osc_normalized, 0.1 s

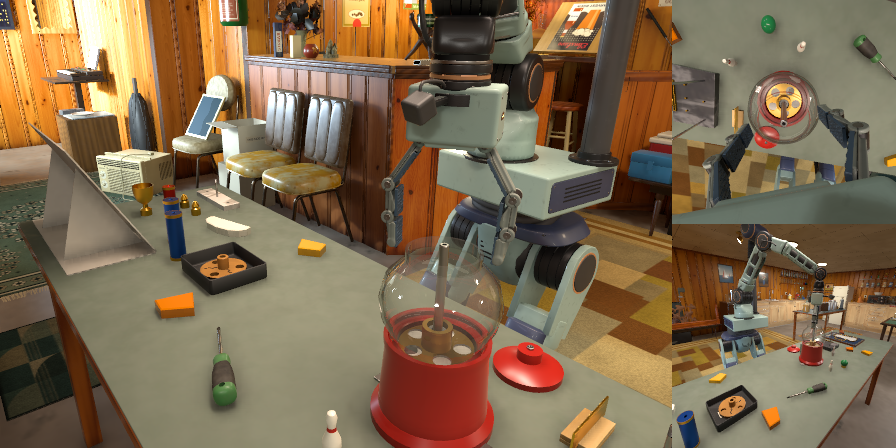R 458 277 252, 1 0 -100, 54 -84 1, 110. Base. Camera 864 665 486, -51 -78 -36, -84 55 0

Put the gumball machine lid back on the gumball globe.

[-0.053, 0.005, 0.062, 0.000, 0.000, 0.000, -0.59, 0.000, 0.000, 0.000]
